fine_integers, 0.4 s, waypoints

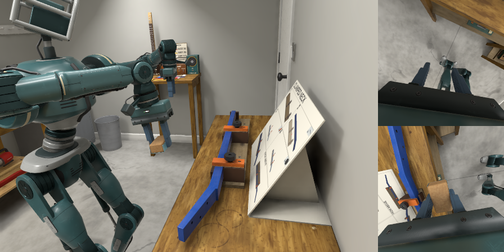R 522 -125 1033, 18 2 -98, -98 -12 -18, 39. L 337 353 1062, -1 0 -100, 27 -96 0, 53. Base. Camera 874 -726 1338, -37 86 -35, 93 37 -7
52187,-12463,103299,-22521,19836,-1878,3876,33686,35266,106181,31119,4280,-153,5340,0,0,0

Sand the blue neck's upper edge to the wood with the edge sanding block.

61647,-12593,99972,-19700,17301,-5647,0,33678,35264,106179,31120,4280,-155,5340,10,12,0
